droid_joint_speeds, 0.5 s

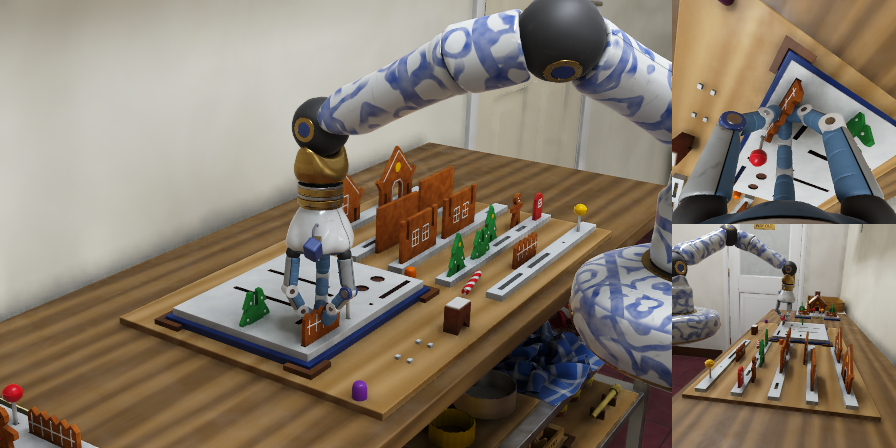R joints -48 58 -56 91 58 64 -2, 558 133 845, -2 8 -100, 92 -40 -5, 4, tips 0 -12 146, 7 6 145, -8 6 144. Torso joints 514. Camera 314 1274 1397, 18 -92 -34, -98 -20 1

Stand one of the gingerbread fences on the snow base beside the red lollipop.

[-0.01, 0.08, 0.00, -0.09, -0.06, 0.04, 0.10, 1.00, 0.000, 0.000, 0.000, -0.001, 0.005, 0.000, 0.004, 0.003, 0.000, 0.000]
